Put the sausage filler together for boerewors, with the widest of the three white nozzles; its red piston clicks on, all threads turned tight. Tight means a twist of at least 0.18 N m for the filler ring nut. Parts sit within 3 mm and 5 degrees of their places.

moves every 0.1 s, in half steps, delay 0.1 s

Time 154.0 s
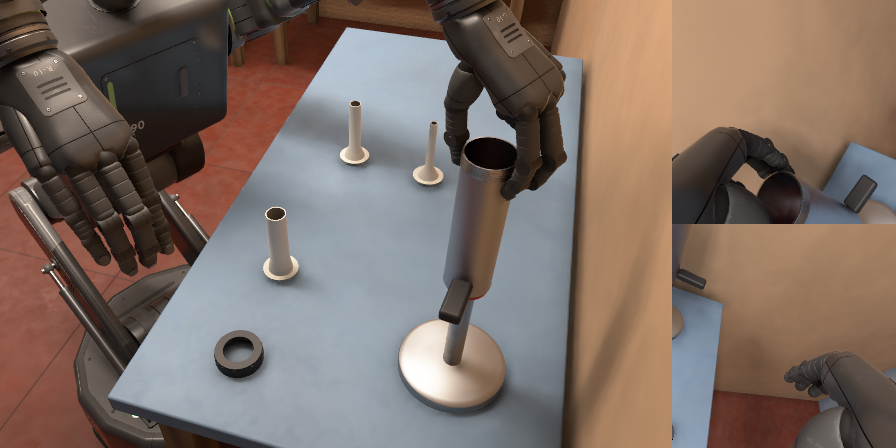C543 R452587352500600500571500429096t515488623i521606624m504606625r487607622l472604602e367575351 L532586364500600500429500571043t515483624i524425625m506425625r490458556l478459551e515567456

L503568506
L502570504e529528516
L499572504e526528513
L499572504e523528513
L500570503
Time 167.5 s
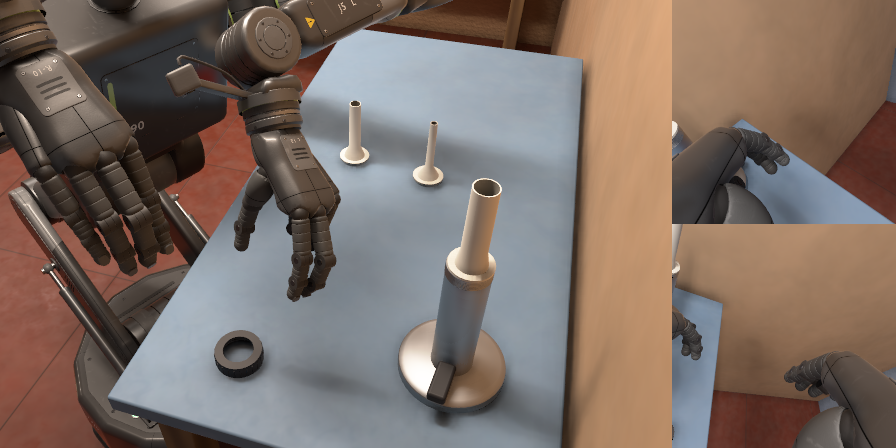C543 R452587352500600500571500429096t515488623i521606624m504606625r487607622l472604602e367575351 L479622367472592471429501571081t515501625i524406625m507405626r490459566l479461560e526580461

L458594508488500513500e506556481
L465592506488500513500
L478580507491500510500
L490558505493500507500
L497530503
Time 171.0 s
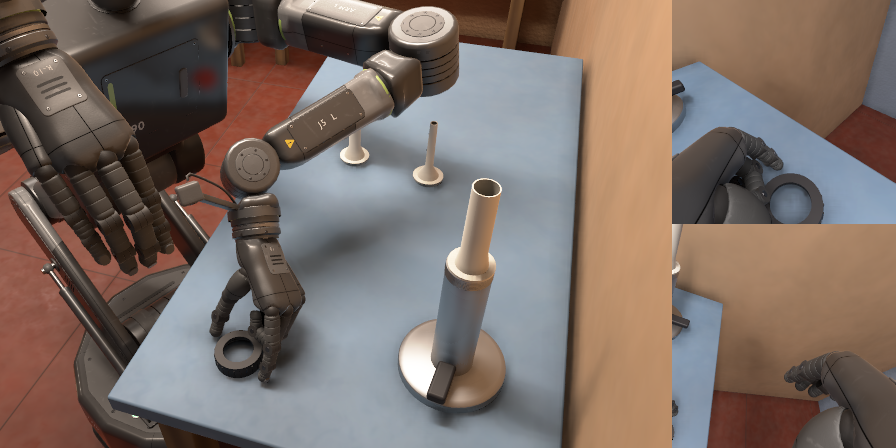C543 R452587352500600500571500429096t515488623i521606624m504606625r487607622l472604602e367575351 L468659368461584462429500571052t515499625i515407626m506457575r490459566l479461560e528605455

Lt500497500i500503500
Lt500497500i500503500
Lt500497500i500504500
Lt500497500
Lt500497500i500503500
Lt500497500i500503500
Lt500497500i500504500
Lt500497500i500504500
Lt500497500i500504500
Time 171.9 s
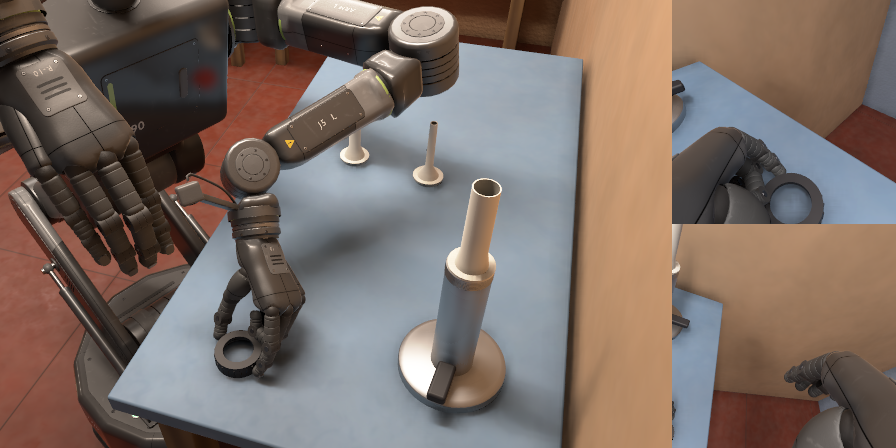C543 R452587352500600500571500429096t515488623i521606624m504606625r487607622l472604602e367575351 L468659368461584462429500571039t515491625i515417626m506457575r490459566l479461560e528605455

Lt500497500i500504500
Lt500501500i500500499
Lt500495500i500505500m500500499l500500499
Lt501489499i501510499m500500497r500500497l501500497
Lt501485499i501514499
Lt501487499m500500497r500500497l501499497
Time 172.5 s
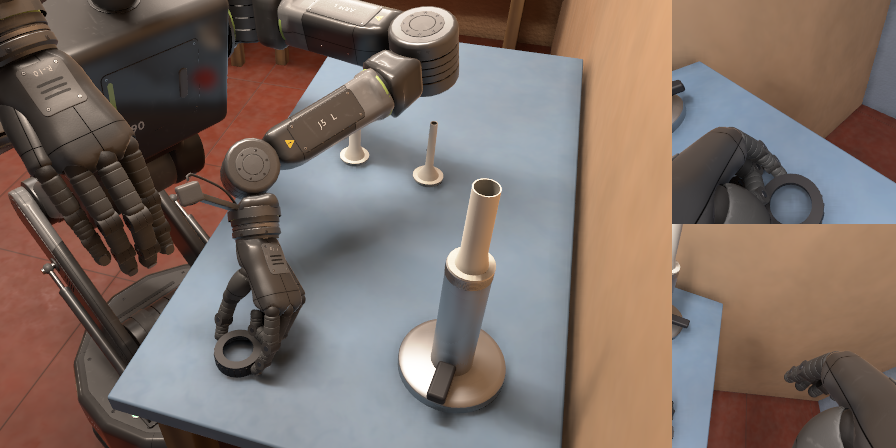C543 R452587352500600500571500429096t515488623i521606624m504606625r487607622l472604602e367575351 L468659368461584462429500571036t515489625i515420625m506457573r490459564l479461558e528605455

Lt501485498i501516498m500500497r500500497l501500497
Li501515498m500500497l500500498
L499498504m500500497r500500497l500500498
Lm501500497r500500497l500500498
hold
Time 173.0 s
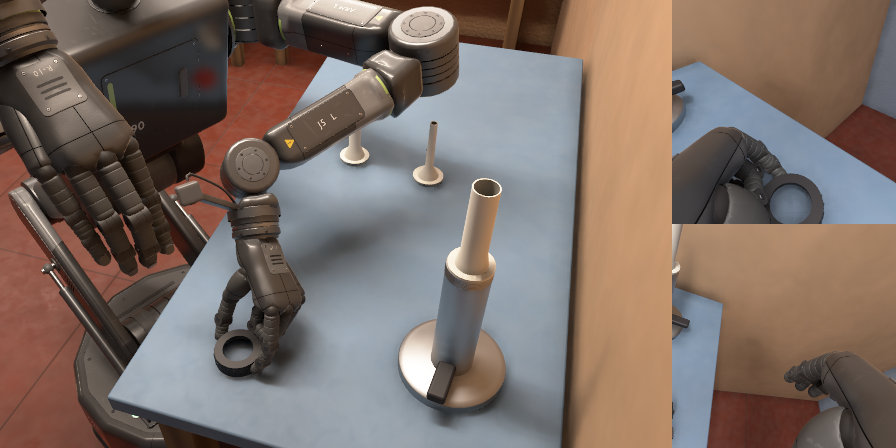C543 R452587352500600500571500429096t515488623i521606624m504606625r487607622l472604602e367575351 L468659369461584462429500571035t515489624i515420625m506457568r491460560l479461554e528605455

Lm500500497r499499498l500499498
hold
R492512500504500498500t500505501i500495501m500494500r500495500l500496502 L499480501500498500500
R476536494514502494500t500510501i500490501m500489500r500489500l500492504 L500450503500494500500t500485499m500499498r500499499l500499499
R461558486525502490500t500506502i500496501m500497500r500493500l500496502 L503422503499486499500e491448498
R452572481532502486500t500502500i500499500m500499500r500499500l500503499 L509402502499476499500e484430496
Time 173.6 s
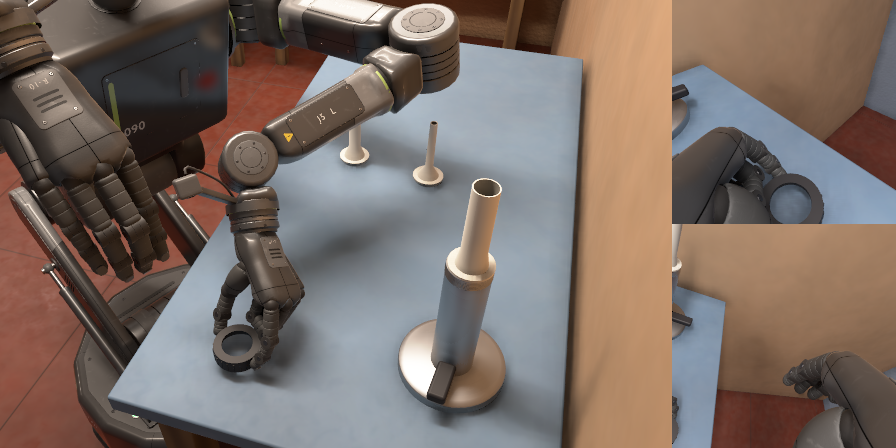C543 R450590352502600504571502429091t515493624i521599625m504600625r488601622l472600604e364578350 L468655369462584461428499569035t515489624i515420625m506456564r490459557l478459552e528603455

R455572481533504484500t500501500i500499500m500501500r500498500l500501500 L517396502501470499500m500499499r500499499l500499500
R464566480533504484500t500506501i500496501m500497500l500497502 L530396503501468499500
R477556481535502483500t500511501i500494501m500496500 L538400503500468500500
R488546484533502482500t500497499i500499500m500498500l501500500 L547400502499468501500e486444509
R498534485532502480500t500495499i500504499l500499500 L550404502500468500500e485444511
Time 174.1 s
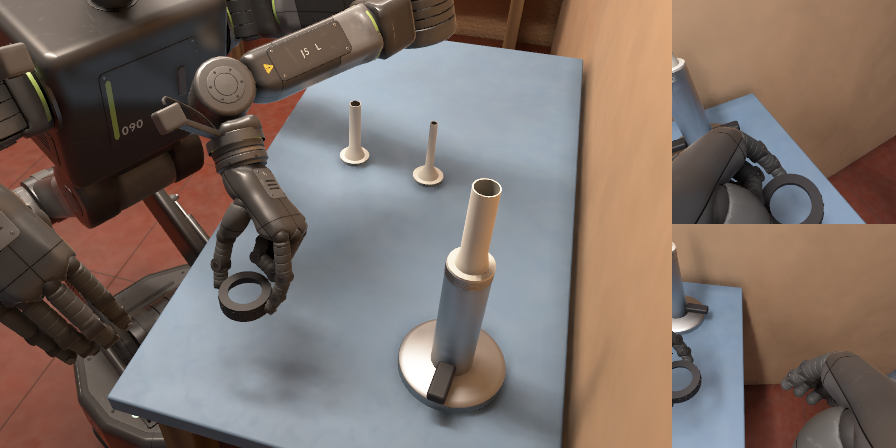C543 R440608347516593534570514430080t515501626i521595626m504597625r488596622l472597606e345596352 L474629368474584452413501549036t515489625i515420625m506455562r490457556l478458551e525586455

R507524487532500480500t500499500i500501500m500498500 L554408500500468500500e483450509
R516514488532498477500t500499499i500500499m500499500l500500501 L558408499500468500500e483454509
R524508489532500477500t500500499i500499500l500500501 L562416500500468500500e486460512
R532502492530500476500t500505500i500498500m500498500 L569418501500468500500
R541496494530500476500t500499500i500499500m500499500 L574422500500468500500
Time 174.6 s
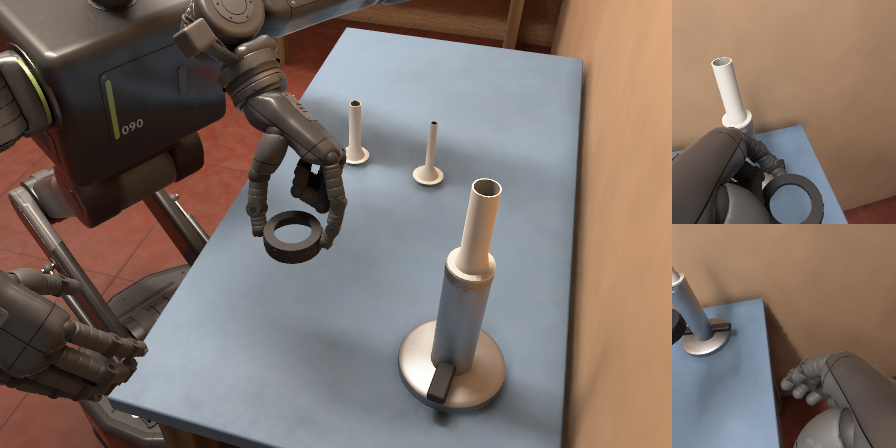C543 R444614344532575559573520435082t515498625i521596626m504596625r488596622l472597606e340602354 L489606368488584447402500522036t515489625i515420625m506455562r490457556l478458551e521573459

R547490497529500475500t500499500m500501500 L575422498500468497500
R552490499529500475500i500501500m500501500 L576428499500468497500
R559488500529502475500e528502485 L582434499499468499500
R567488501529504475500 L586440498500468500500
R577492505527508473500 L591452499500470500500
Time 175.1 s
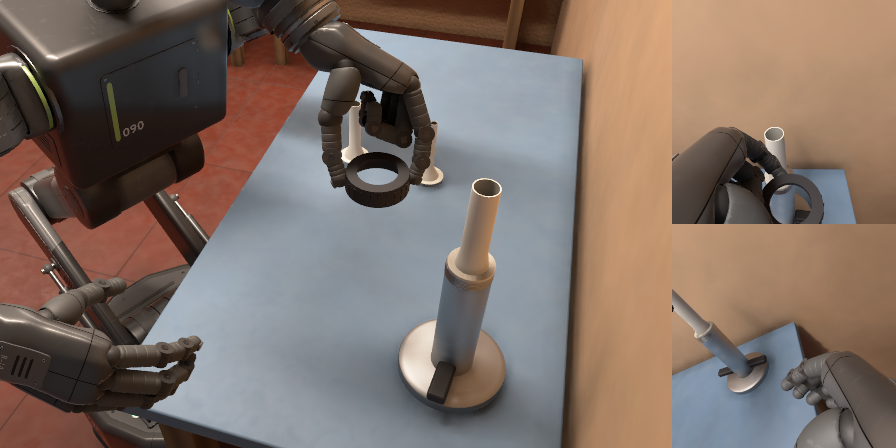C543 R457612343545548575578520441082t515498625i521595626m504595625r488596622l472596606e345604351 L510587366504584446400500493036t515489625i515420625m506455562r490457556l478458551e517566459

R587502509524510473500 L593468499499470499500e481490485
R595512514521516474500 L581490501499472499500
R601524520517520475500 L551512501499478499500
R597534524515524478500 L526524502499486499500
R595542527509528481500 L509514502
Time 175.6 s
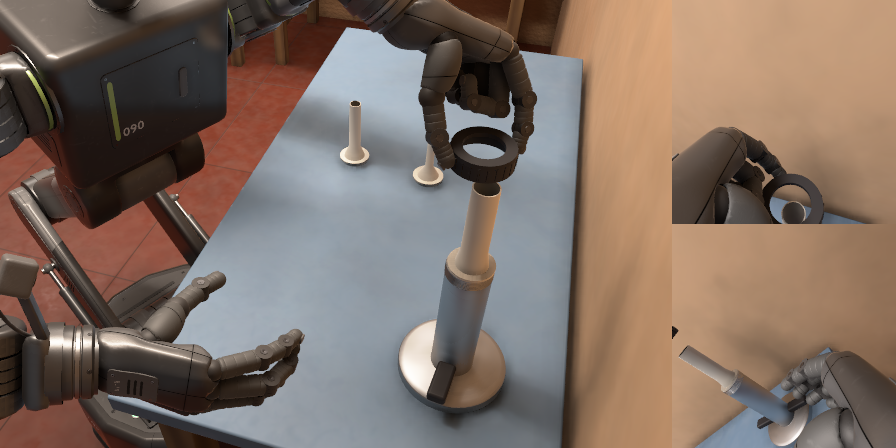C543 R481613345561519577576515436082t515498625i521595626m504595625r488596622l472596606e358609346 L531582365517584449405500469036t515489625i515420625m506455562r490457556l478458551e513565456

R591550531505532483500
R588556537501534484500 L499498504500500500500
R581560539498534485500e586502489
R574560538494534486500e589518495 L500498503
R561558534494530489500e584530501
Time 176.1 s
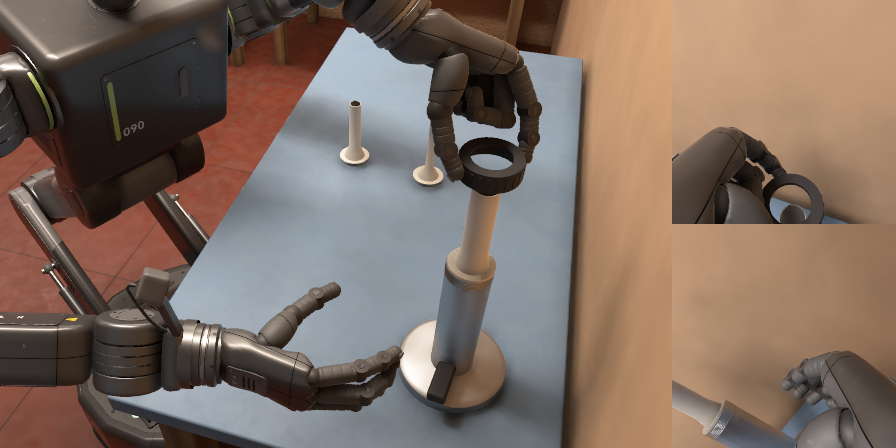C543 R507628352583504555555506417082t515498625i521595626m504595625r488596622l472596606e380613342 L533584366519584449406500466036t515489625i515420625m506455562r490457556l478458551e514566456

R544538526495524490500e565526503
R525520517495516493500
hold
R502498504
hold
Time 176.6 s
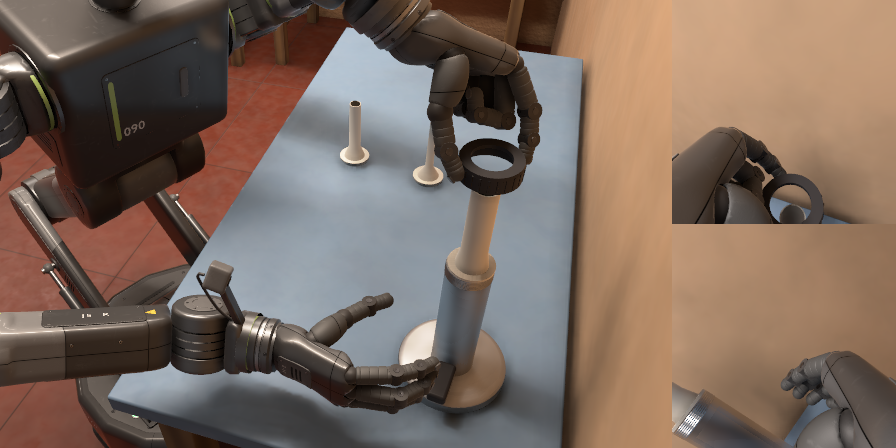C543 R516635356591500542542500409082t515498625i521595626m504595625r488596622l472596606e390617342 L533584365519584449406500466036t515489625i515420625m506455562r490457556l478458551e514566456

hold
hold
hold
R500494506
hold
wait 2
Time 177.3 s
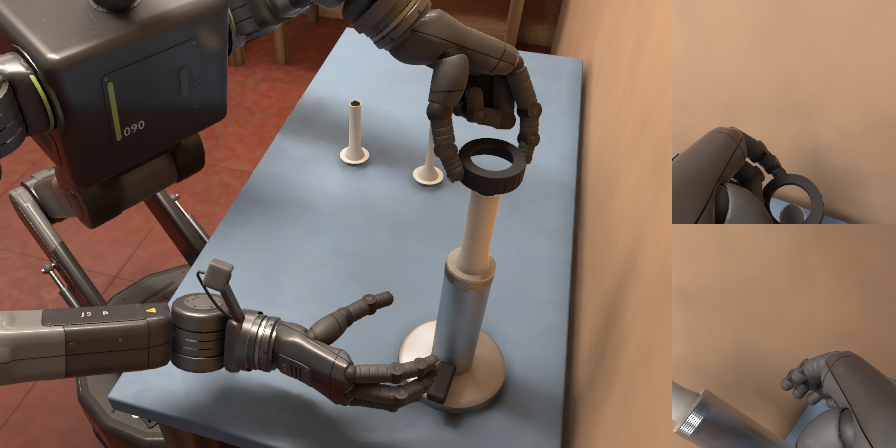C543 R516635356591500542542500409082t515498625i521595626m504595625r488596622l472596606e390617342 L532584365519584449406500466036t515489625i515420625m506455562r490457556l478458551e514566456

R526498513
R553500525
R572500534
R574498535
R568496532
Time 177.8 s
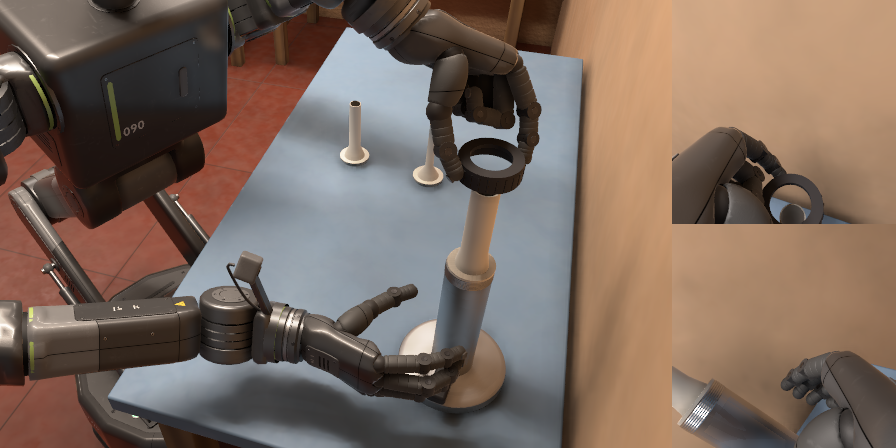C543 R527636361591500542542500409082t515498625i521595626m504595625r488596622l472596606e404618345 L533584365519584449406500466036t515489625i515420625m506455562r490457556l478458551e514566456

R559496530
R545498525
R536498520
R529498516
R525496514
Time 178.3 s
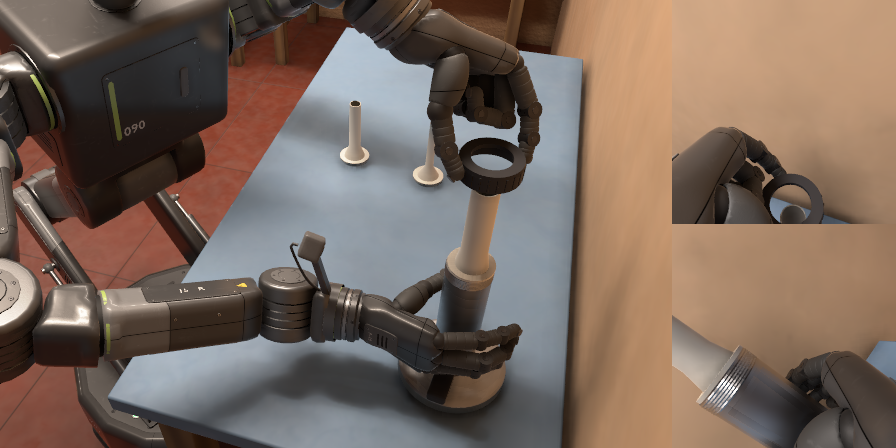C543 R539636367591500542542500409082t515498625i521595626m504595625r488596622l472596606e414618348 L533584365519584449406500466036t515489625i515420625m506455562r490457556l478458551e514566456

R513496509
R504498504
hold
R499498501
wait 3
R497496500
hold
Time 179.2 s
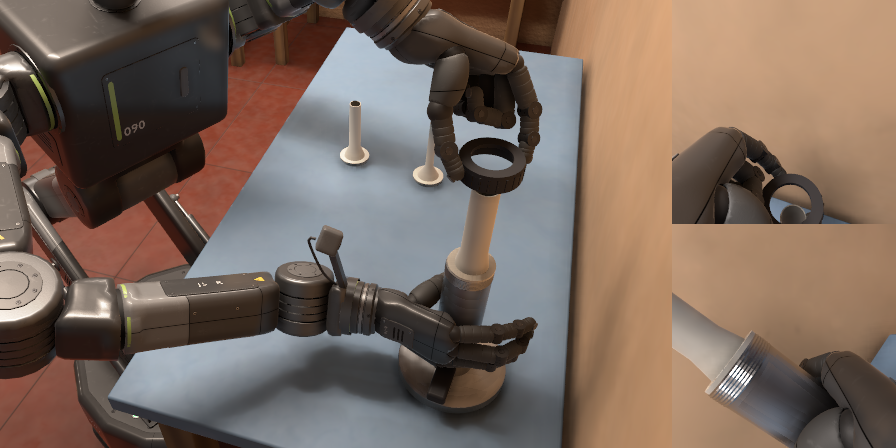C543 R543636369591500542542500409082t515498625i521595626m504595625r488596622l472596606e418618350 L533584365519584449406500466036t515489625i515420625m506455562r490457556l478458551e514566456

hold
hold
Rt500504500i500497500m500495500r500495500l501487503
R500498500
Ri500497500m500495500r500495500
R501498499t500503500i500497500m500495500r500495500l500495500
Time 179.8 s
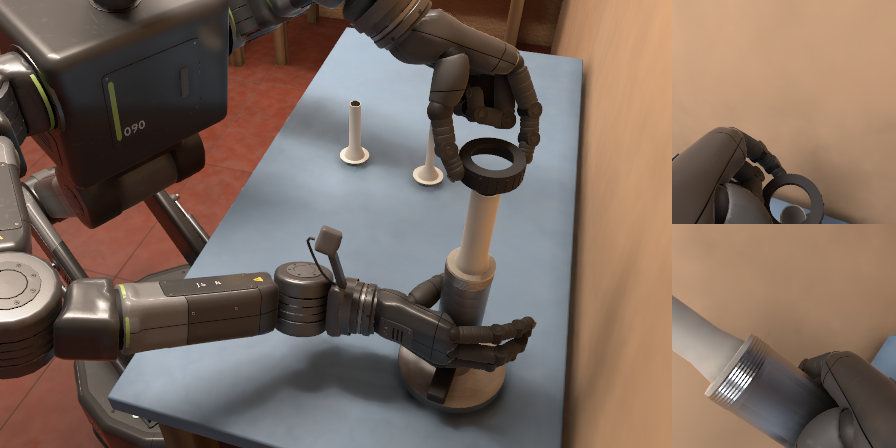C543 R543635368591500542542500409076t515501625i521593626m504592625r488592622l473586609e418618350 L533584365519584449406500466036t515489625i515420625m506455562r490457556l478458551e514566456

Rt500503500i500497500m500495500r500495500l500496500
Rt500503500i500497500m500495500r500495500l500496500
Rt500498500i500497500m500495500r500495500l500496500
Ri500497500m500495500r500495500l500496500
Ri500497500m500495500r500495500l500496500
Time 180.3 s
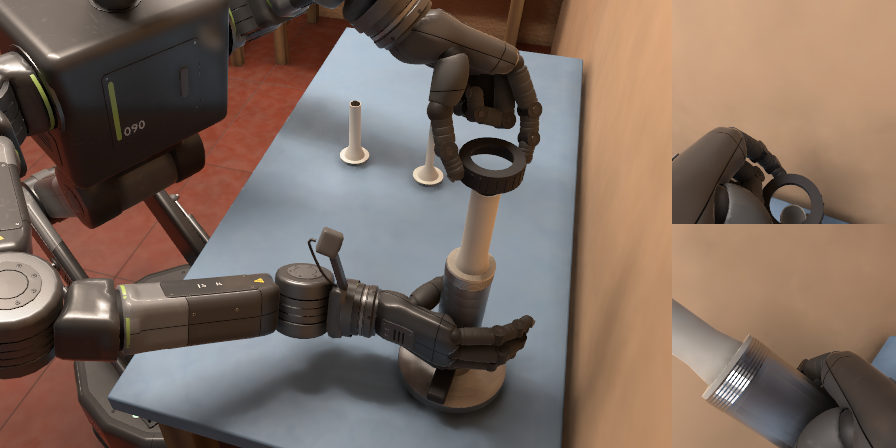C543 R543636368591500542542500409067t515503625i521588626m504583625r488584622l473578609e418618350 L533584365519584449406500466036t515489625i515420625m506455562r490457556l478458551e514566456

Ri500497500m500495500r500495500l500496500
Rt500499500i500496500m500495500r500495500l500496500
Ri500496500m500495500r500495500l500496500
Rt500499500i500496500m500495500r500495500l500495500
Rt500499500i500496500m500495500r500495500l500495500
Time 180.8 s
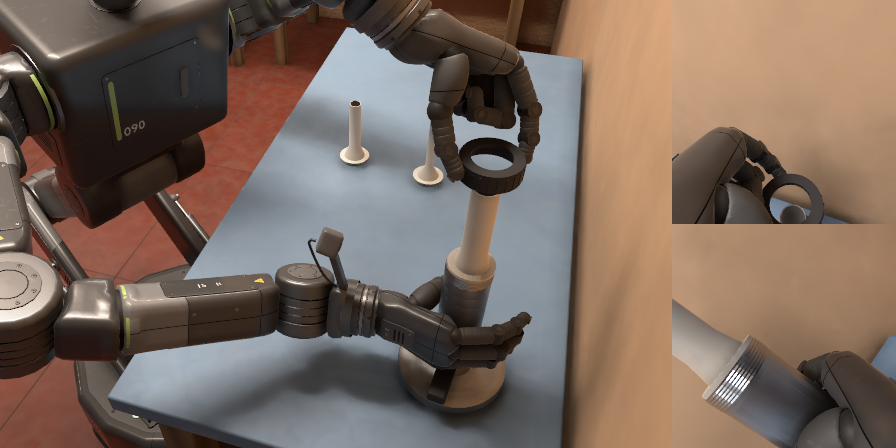C543 R543636368591500542542500409063t515501625i521583626m504576625r488577622l473572609e418618350 L533584365519584449406500466036t515489625i515420625m506455562r490457556l478458551e514566456

Ri500495500m500495500r500495500l500495500 Lt499485498i502515498
Rt500498500i500495500m500495500r500495500l500495500
Ri500495500m500495500r500495500l500495500
Ri500494500m500495500r500495500l500495500
Rt500499500i500494500m500495500r500495500l500495500
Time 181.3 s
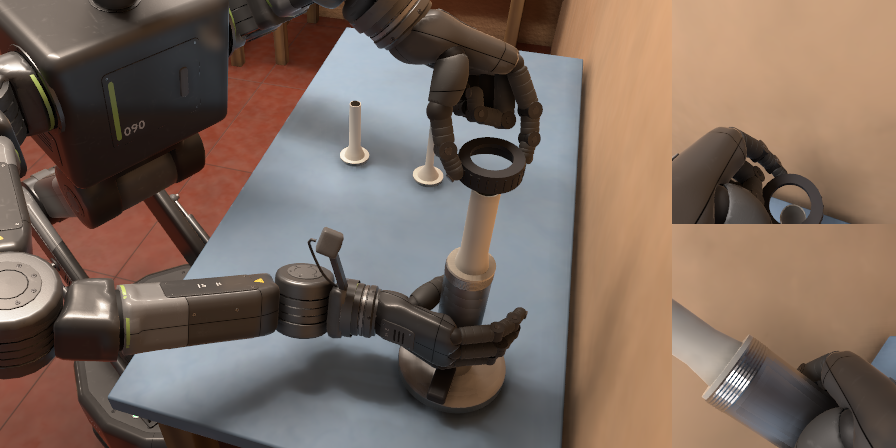C543 R543636368591500542542500409058t515499625i521576626m504568625r488568622l473564609e418618350 L533584365519584449406500466036t513489624i516420625m506455562r490457556l478458551e514566456

Rt500498500i500494500m500495500r500495500l500495500 Lt503485499
Ri500493500m500495500r500495500l500501500
Ri500493500m500495500r500495500l500502500
Rt500499500i500493500m500495500r500495500
Ri500493500m500495500r500495500
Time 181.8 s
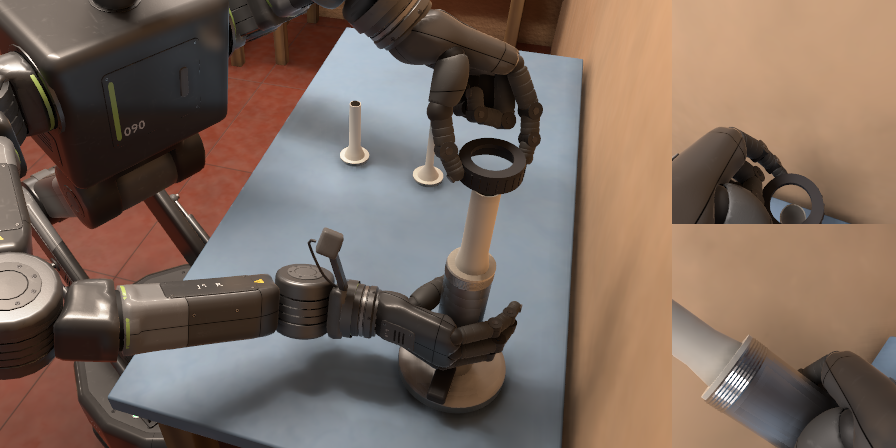C543 R543636368591500542542500409051t515497625i521565626m504560626r488560622l472561609e418618350 L533584365519584449406500466036t515489624i516420625m506455562r490457556l478458551e514566456

Ri500493500m500494500r500495500 L500500503
Rt500499500i500493500m500494500r500495500 L501512501
Ri500493500r500495500 L501526501
Rt500501500i500497499m500499499r500495500l500499500 L501536501
Rt501510501i500495497m500499498r500496500 L500540503
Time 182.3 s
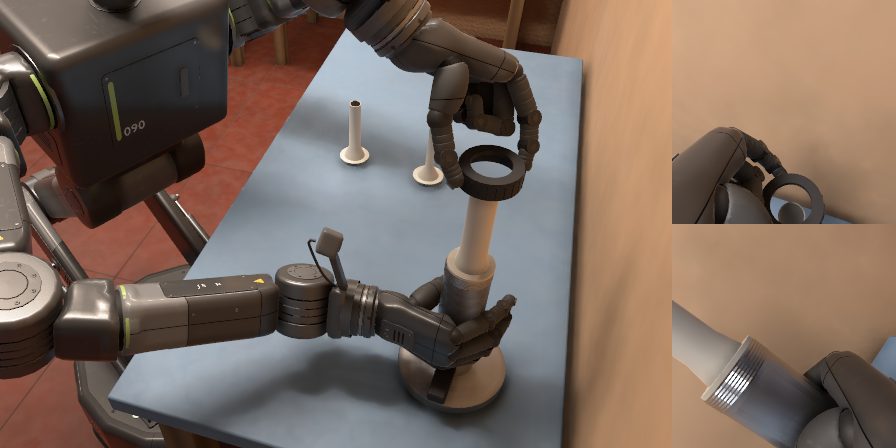C543 R543636368591500542542500409044t515495624i521556627m504552626r488553622l472562609e418618350 L533587365519584449406500466036t515489624i516420625m506455562r490457556l478458551e515568456

Rt501519502i499491496m500497498l500498500 L499546504
Rt501521501i499492496m500496498 L497552503e514520499
Rt500513501l501497499 L497558503
Rt500514498i500489497m500492499r500498500l501495499 L499562504
Rt499517496i500488497 L500560503
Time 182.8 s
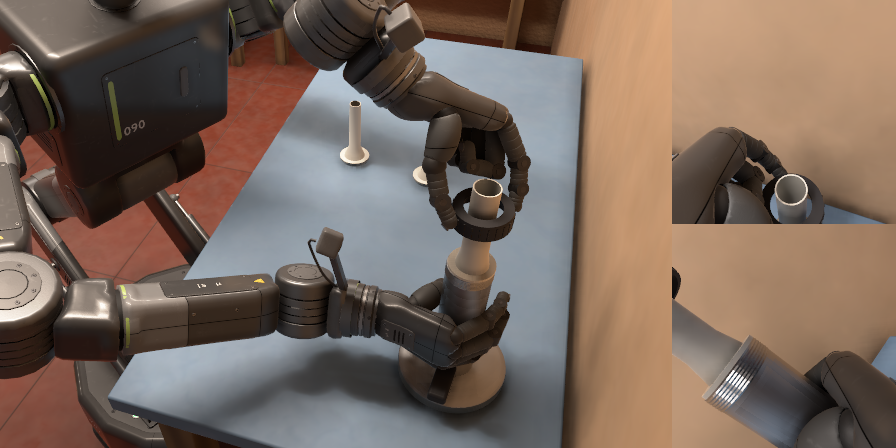C543 R543635368591500542542500409020t516513626i520549623m504547623r488549622l472559609e418618350 L533601365519584449406500466036t515489624i516420625m506455562r490457556l478458551e520575457

L499550501
Ri497488496 L497528503
L499506504
hold
Ri499481492
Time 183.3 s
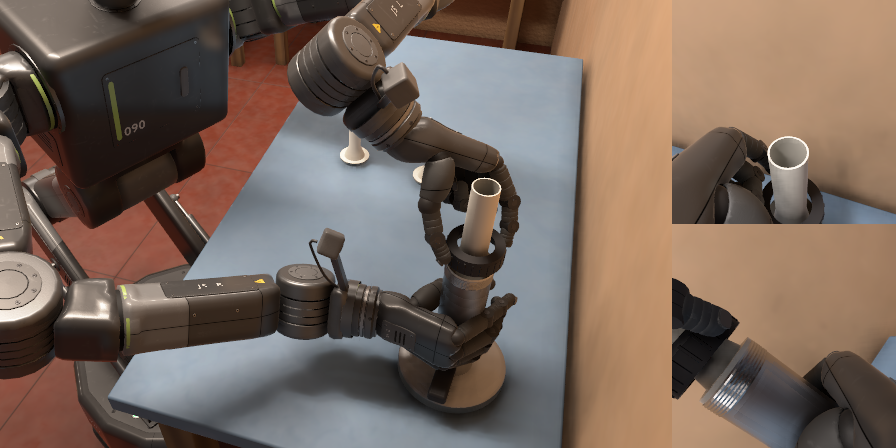C543 R543635367591500542542500409013t515520623i520555627m504541622r488547622l473556609e418618350 L533610365519584449406500466036t515489624i516420625m506455562r490457556l478458551e522578457

Rt501508500
L499498501
L497498500
Rt500509499i502488496l500501500
hold
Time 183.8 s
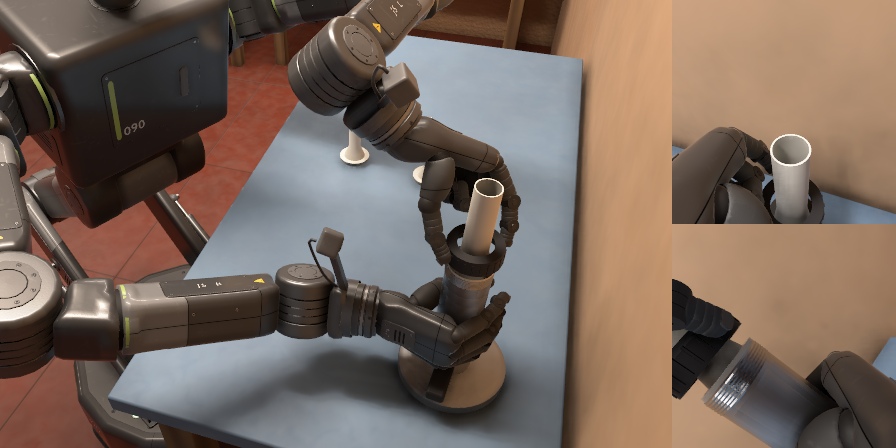C543 R543635368591500542542500409010t515519623i517548624m504541622r488547622l473555609e418618350 L533610365519584449406500466036t515489624i516420625m506455562r490457556l478458551e522578456

Rt499509499
hold
Rt498509499i503480492
L499500504
Rt498509500i499483493 L499504504
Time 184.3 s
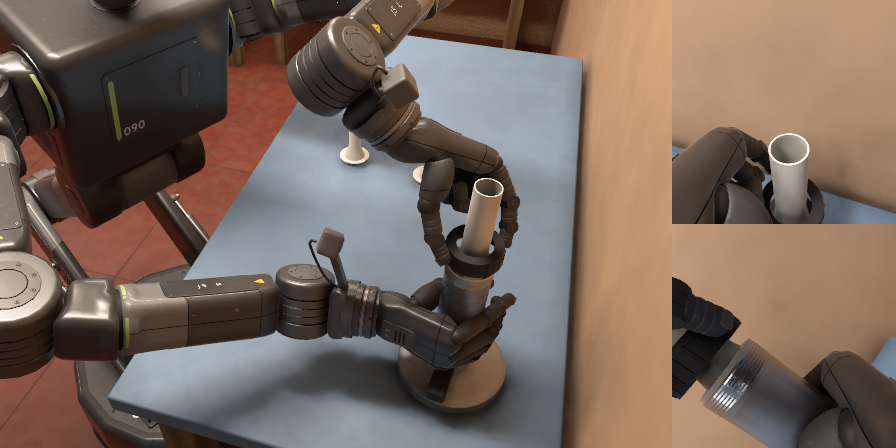C543 R543635367591500542542500409012t515519623i524550625m504541622r488547622l473556609e418618350 L533611365519584449406500466036t515489624i516420625m506455562r490457556l478458551e522578456

Ri494490496 L500508503
Rt499511499 L500508503
Rt500511499i497487495 L497508503
L497508503497500500500e501500501
Rt501509499i496483493l501501500 L497508503t502484498i500515498
